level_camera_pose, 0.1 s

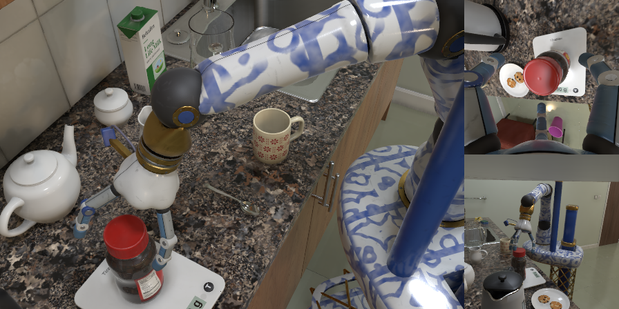R -168 608 406, -40 91 -13, 86 42 29, 122, tips 0 -69 147, 60 35 147, -60 35 147. Camera 796, -1 74 67, 100 2 0
R458652352460591487586542529122t500500500i500500500m500500500

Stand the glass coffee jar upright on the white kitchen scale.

R458647353460591487586542529122i501500500m500501500
